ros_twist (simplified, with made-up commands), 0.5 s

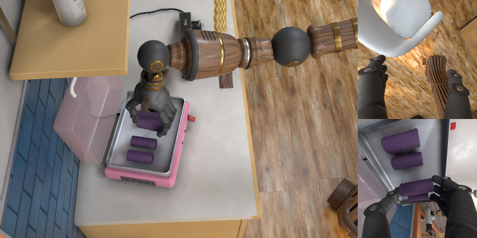R 635 -675 134, 22 4 -97, -42 90 -6, 63, tips 0 -42 145, 23 38 147, 0 39 147, -23 35 147. L 436 370 274, 0 0 -100, 0 -100 0, 126, tips 0 76 145, 23 -74 147, 0 -74 147, -23 -74 147. Camera 992 -169 1155, -35 -38 -86, -69 73 -4

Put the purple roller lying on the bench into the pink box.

right_twist: {linear: {x: -0.004, y: -0.002, z: -0.071}, angular: {x: 0.00, y: 0.00, z: 0.00}}
right_gripper: {position: 0.048}
right_thumb: {thumb_x: 0.000, thumb_y: 0.000, thumb_z: 0.000}
right_index: {index_x: 0.000, index_y: 0.000, index_z: 0.000}
right_middle: {middle_x: 0.000, middle_y: 0.000, middle_z: 0.000}
right_ring: {ring_x: 0.000, ring_y: 0.003, ring_z: 0.000}
left_twist: {linear: {x: 0.000, y: 0.000, z: 0.000}, angular: {x: 0.00, y: 0.00, z: 0.00}}
left_gripper: {position: 0.126}
left_thumb: {thumb_x: 0.000, thumb_y: 0.000, thumb_z: 0.000}
left_index: {index_x: 0.000, index_y: 0.000, index_z: 0.000}
left_middle: {middle_x: 0.000, middle_y: 0.000, middle_z: 0.000}
left_ring: {ring_x: 0.000, ring_y: 0.000, ring_z: 0.000}
